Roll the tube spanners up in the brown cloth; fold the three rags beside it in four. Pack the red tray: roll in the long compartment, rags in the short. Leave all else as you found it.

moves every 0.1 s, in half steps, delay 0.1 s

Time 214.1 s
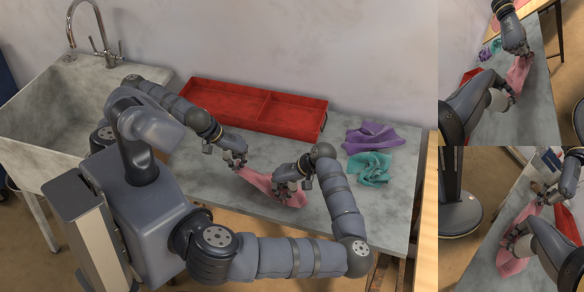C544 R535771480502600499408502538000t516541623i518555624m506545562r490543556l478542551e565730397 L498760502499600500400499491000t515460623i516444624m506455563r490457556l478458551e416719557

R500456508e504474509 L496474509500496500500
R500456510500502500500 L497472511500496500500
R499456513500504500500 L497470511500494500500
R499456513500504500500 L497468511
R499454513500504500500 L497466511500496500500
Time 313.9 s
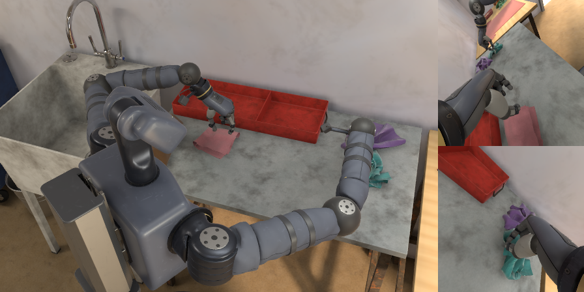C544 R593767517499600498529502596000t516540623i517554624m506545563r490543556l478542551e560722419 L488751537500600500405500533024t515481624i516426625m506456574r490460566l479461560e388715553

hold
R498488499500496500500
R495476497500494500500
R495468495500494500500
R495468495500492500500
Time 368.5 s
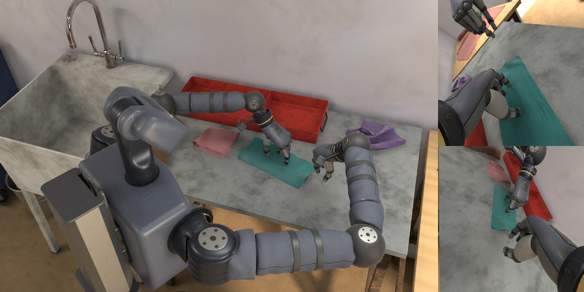C544 R565762492500600498456501590012t515528624i515566625m507544574r490540566l479539560e567716394 L534782531500600500420500560036t515488625i515418625m506457575r490459566l479461559e438734550

hold
L500502500
L500504500
L500506500
L500508500
L500508500
L498510500
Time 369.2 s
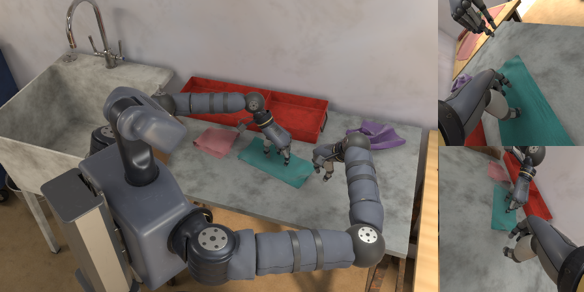C544 R565762492500600499456501590012t515528624i515566625m507544574r490540566l479539560e567716394 L534783531500600500420500560037t515489625i515418625m506457575r490459566l479461559e438734550

Lt500496500i500503500m500500499
L498512500t501491499i501509500m500500498r500500498l500500499
Lt501485498i501514499m500500497r500500497l501500497
Lt501485498i501514498m500500497
L498512500t501485498i501515498m500500497r500500497l501499497
Lt501493499i501508499m500500497r500500497l501500498
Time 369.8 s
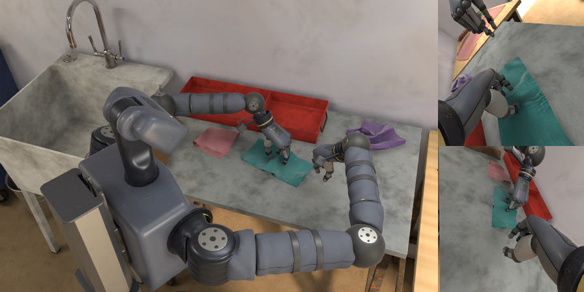C544 R565762492500600499456501590012t515528624i515566625m507544574r490540566l479539560e567716394 L534783531501600500420500560015t515474623i516432624m507457571r490460563l479461556e438734550

L498512500t500497500i500503500r500500498l500500499
Lt500504501i499496501m500500501r500500501l500500501
Lt500509502i499491502m500500502r500500504l500500504
Lt500511502i499489502m500499504r500500504
Lt500512502i499488502m500500502l500500502
Lt500511501i499489501m500500502r500500502l500500501
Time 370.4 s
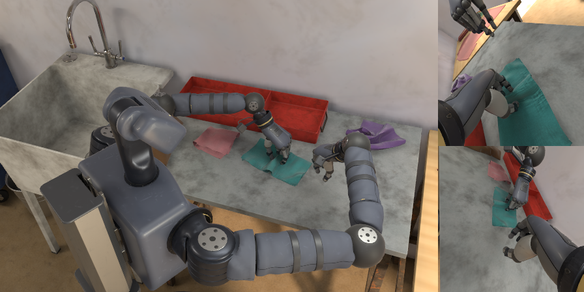C544 R565762492500600499456501590012t515528624i515566625m507544574r490540566l479539560e567716394 L534783531501600500420500560018t515476624i516430624m507456572r490460565l479461559e438734550

Lt500510501i499491501m500500502
Li499492501
Lt501501501i500497501
Lt501492500i501506500m500500499r500500499l500500499
L498512500t501484498i501514498m500500497r500500497l500500497
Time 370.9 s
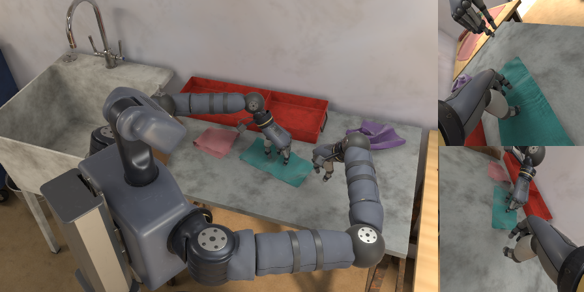C544 R565762492500600499456501590012t515528624i515566625m507544574r490540566l479539560e567716394 L534783531501600500420501560028t515483625i515423626m507456574r490460566l479461559e438734550

Lt502477495i502521496
Lt502478494i502520495m500500497r500500497
L498512500t501488498i501510498m500500497r500500497l501499498
Lt500498500i500502500m500500497l501499498
L496508501t499504502i499497502m500500497r500500497l501499498
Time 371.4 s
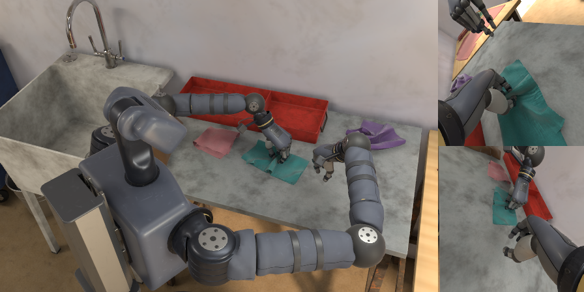C544 R565762492500600499456501590012t515528624i515566625m507544574r490540566l479539560e567716394 L534784531501600500420500560000t516460620i517444622m507456569r491460562l479460556e438734550

L497510503t499505502i499496502m500500497r499500497l500500498
L498512500i499495502m500500497l500500498
Lt500504502i499495502m500500499r499499499
Lt500505502i499494502m500500501r500499501l500500501
hold
Lt500508502i499493502m499499503r500500502
Lt500510502i499491502m499499504r500502503l500500502
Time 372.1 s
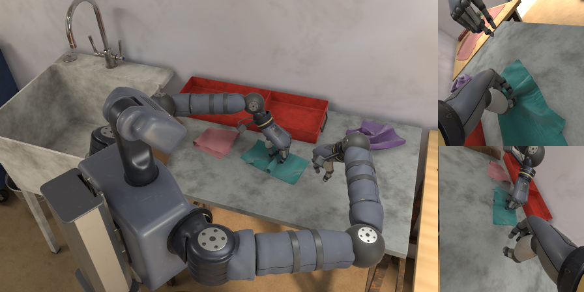C544 R565762492500600499456501590012t515528624i515566625m507544574r490540566l479539560e567716394 L534784531501600500420500560000t515462622i516442623m507456567r490459560l478460554e438734550

Lt500511502m500500504r500502504l501502504
Lt500511502i499491502m500500503
Lt500511502i499491502m500500502r500500502l501501503
L499514502t500502502i499495502m500500503r500499502
Lt501495500i500501500m500501501r500498500
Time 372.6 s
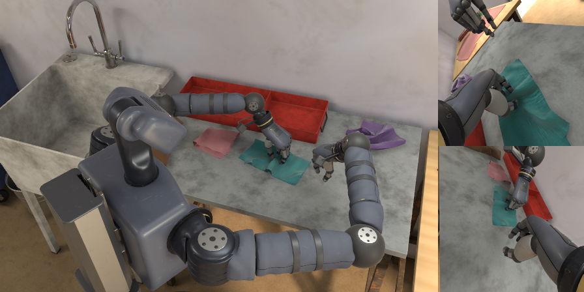C544 R565762492500600499456501590012t515528624i515566625m507544574r490540566l479539560e567716394 L534783531501600500420500560009t515470623i516436624m506456572r490461565l479461559e438734550

L497514503t501488497i501508498m500500498r500499498l500499498
L498514500t501485496i501512497m500500497r500500497
Lt502483494i502515495m500500497r500500497l501500497
L498510500t502487496i502512496m500500497r500500497l501499498
L496510501t501488496i502512496m500500497r500500497l501499498
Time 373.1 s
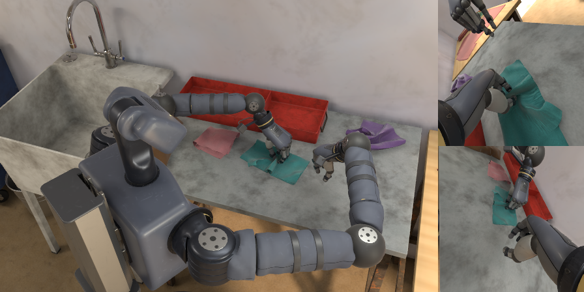C544 R565762492500600499456501590012t515528624i515566625m507544574r490540566l479539560e567716394 L534784531501600500420500560000t516459621i516444622m506456570r490460562l479461556e438734550

Lt501488495m500500497r500500497l500500498
L498512500t501487495i502514495m500500497l500500498
Lt502486495m500500497r500499497l500500498
Lm500500497l500499498
L496514501t502485494i503515494
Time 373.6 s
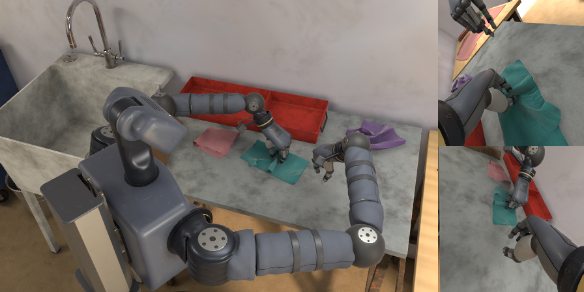C544 R565762492500600499456501590012t515528624i515566625m507544574r490540566l479539560e567716394 L534784531501600500420501560000t516458622i516443623m507456565r491459557l479460552e438735550

Lm500499498r499499499l500499499
Ll500499499
Lr499499499
Lr500498499
L496512501
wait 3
L498508499
L498502499
